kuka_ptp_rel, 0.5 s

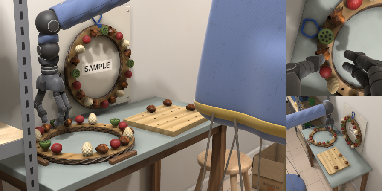R joints 95 0 -114 77 -68 8 -30, 803 160 80, 3 -2 -100, -95 -31 -2, 41, tips 0 -33 177, 15 31 178, -15 31 178. Torso joints 733. Base. Camera -429 1027 546, 65 -72 -25, -75 -67 0

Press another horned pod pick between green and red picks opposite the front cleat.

PTP_REL {A1 -0.74, A2 -0.21, A3 -0.31, A4 -0.59, A5 0.39, A6 -0.37, A7 -0.28}
GRIP(41.9)
SET_thumb({thumb_x 0.0, thumb_y -1.4, thumb_z 0.1})
SET_torso({t1 1.3})
